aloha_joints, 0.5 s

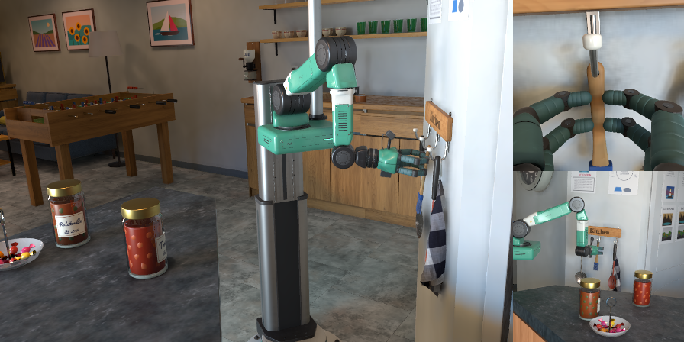R joints -2 59 120 118 83 -88, 568 238 92, 44 89 -12, 90 -44 -2, 11, tips 18 -15 129, 18 12 129, -18 12 129, -18 -14 130. Torso joints 895. Camera 1779 -641 484, -93 27 -26, 29 96 -5
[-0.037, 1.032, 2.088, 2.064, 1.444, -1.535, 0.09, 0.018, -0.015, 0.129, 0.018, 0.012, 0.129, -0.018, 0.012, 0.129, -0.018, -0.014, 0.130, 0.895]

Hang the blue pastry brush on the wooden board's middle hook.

[-0.038, 1.055, 2.077, 2.067, 1.486, -1.548, 0.16, 0.018, -0.021, 0.129, 0.018, 0.018, 0.129, -0.018, 0.018, 0.129, -0.018, -0.019, 0.130, 0.895]
